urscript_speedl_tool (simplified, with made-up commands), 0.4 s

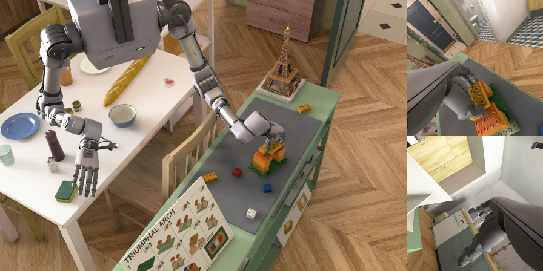R -426 1253 948, -18 71 -68, 33 -61 -72, 96, tips 15 -12 123, 26 105 124, 5 106 125, -16 106 122, -40 102 103. L 256 1426 1295, 0 100 0, -74 0 -67, 57, tips 14 -12 124, 24 -84 125, 5 -84 125, -12 -42 56, -28 -40 51. Base. Camera 2356, -2 72 69, 100 3 0

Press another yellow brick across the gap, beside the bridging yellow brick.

right: speedl(in_tool([0.000, 0.000, 0.000, 0.00, 0.00, 0.00]), a=5)
right: rq_move(0)
right: set_thumb([0.000, 0.000, 0.000])
right: set_index([0.000, 0.000, 0.000])
right: set_middle([0.000, 0.000, 0.000])
right: set_ring([0.000, 0.000, 0.000])
right: set_little([0.000, 0.000, 0.000])
left: speedl(in_tool([0.002, 0.003, 0.018, -0.03, 0.04, -0.03]), a=5)
left: rq_move(142)
left: set_thumb([0.000, 0.000, 0.000])
left: set_index([0.000, 0.000, 0.000])
left: set_middle([0.000, 0.000, 0.000])
left: set_ring([0.000, 0.000, 0.000])
left: set_little([0.000, 0.000, 0.000])
set_base([0.000, 0.000, 0.000])
